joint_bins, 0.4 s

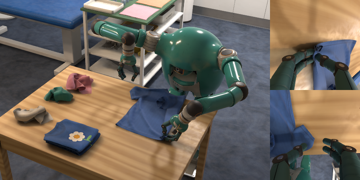R joints 131 91 -71 128 -65 96 -22, 403 -233 887, 0 1 -100, 0 -100 -1, 40, tips 0 -29 146, 12 28 147, -12 27 147. L joints 115 55 -67 61 -66 79 -60, 669 113 807, -1 -51 -86, -1 -86 51, 0, tips 0 8 143, 12 -10 145, -12 -9 145. Torso joints 276. Base. Camera 1997 579 1978, -75 -36 -55, -45 89 2

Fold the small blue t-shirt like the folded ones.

128 128 128 128 128 128 128 81 128 128 128 128 128 128 128 128 128 135 125 121 127 120 135 134 50 128 136 130 128 122 130 128 122 130 128 128 128 128
